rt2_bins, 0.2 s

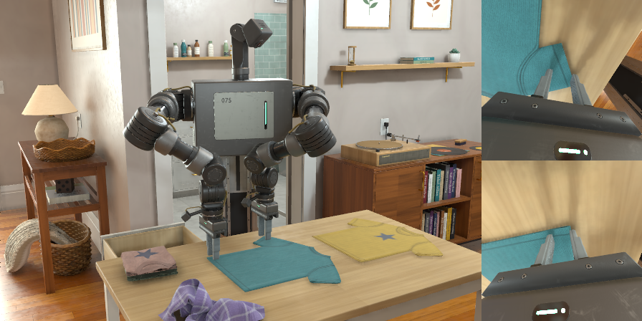R 394 -144 824, 0 0 -100, -94 -33 0, 31. L 253 49 824, 0 0 -100, -94 -33 0, 36. Base. Camera 1910 -262 1445, -97 13 -21, 14 99 -1

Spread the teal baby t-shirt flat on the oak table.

0 128 128 127 128 128 128 183 128 128 126 128 128 128 171 128 128 128
